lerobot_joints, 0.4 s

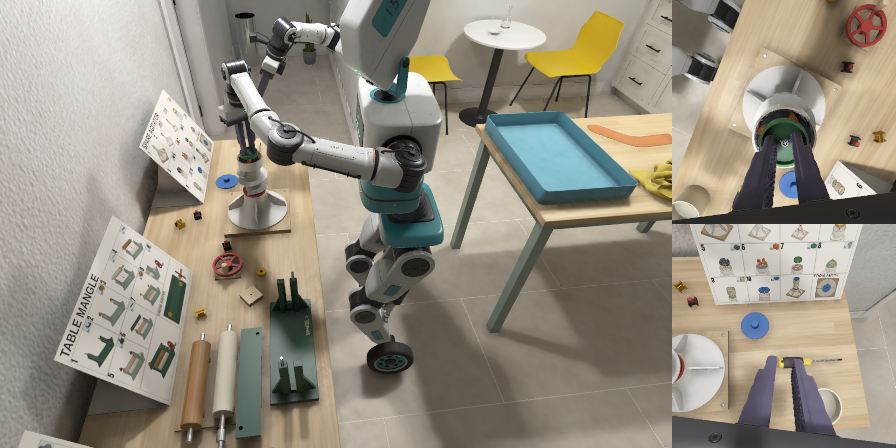R joints 113 63 -85 115 -92 96 59, 480 -301 1109, 44 -6 -90, -14 -99 0, 19. L joints 101 -3 -79 60 -85 104 -167, 495 -45 1054, 0 0 -100, 79 62 0, 19. Torso joints 350. Base. Camera 269 1071 1791, -4 -72 -69, -100 5 1
{"right_j1.pos": 113.5, "right_j2.pos": 63.2, "right_j3.pos": -84.7, "right_j4.pos": 115.1, "right_j5.pos": -91.9, "right_j6.pos": 95.9, "right_j7.pos": 58.8, "right_grip.pos": 15, "left_j1.pos": 101.2, "left_j2.pos": -2.6, "left_j3.pos": -79.3, "left_j4.pos": 60.4, "left_j5.pos": -85.3, "left_j6.pos": 104.4, "left_j7.pos": -167.2, "left_grip.pos": 15, "t1.pos": 349.5, "forward.pos": 0.0, "left.pos": 0.0, "turn_left.pos": 0.0}

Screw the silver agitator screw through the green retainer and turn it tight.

{"right_j1.pos": 113.4, "right_j2.pos": 63.2, "right_j3.pos": -84.7, "right_j4.pos": 115.1, "right_j5.pos": -91.9, "right_j6.pos": 95.9, "right_j7.pos": 58.8, "right_grip.pos": 15, "left_j1.pos": 101.1, "left_j2.pos": -2.3, "left_j3.pos": -79.4, "left_j4.pos": 60.4, "left_j5.pos": -84.9, "left_j6.pos": 104.1, "left_j7.pos": -155.4, "left_grip.pos": 19, "t1.pos": 349.5, "forward.pos": 0.0, "left.pos": 0.0, "turn_left.pos": 0.0}
